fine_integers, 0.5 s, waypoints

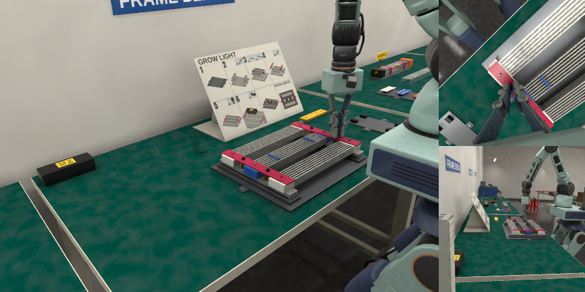R 327 -89 879, -2 2 -100, 44 90 1, 8. Base. Camera -203 784 1302, 71 -56 -43, -64 -77 -5
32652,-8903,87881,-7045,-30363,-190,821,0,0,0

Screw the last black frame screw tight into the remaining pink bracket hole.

33042,-9104,87965,-23098,-21037,-140,38,-3,-8,-1
